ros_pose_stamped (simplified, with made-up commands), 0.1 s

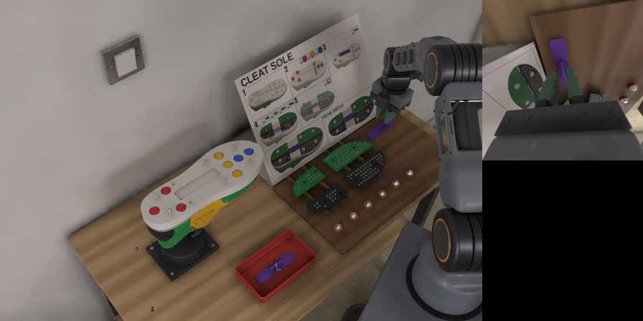R 355 -461 61, 0 0 -100, -96 27 0, 18. Camera 141 633 1118, 34 -54 -77, -85 -52 -1
pose: {position: {x: 0.3546, y: -0.4609, z: 0.0611}, orientation: {x: 0.604, y: -0.797, z: 0.001, w: 0.000}}
gripper: {position: 0.0177}

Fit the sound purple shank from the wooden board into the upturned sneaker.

pose: {position: {x: 0.3552, y: -0.4609, z: 0.0610}, orientation: {x: 0.608, y: -0.794, z: 0.001, w: 0.000}}
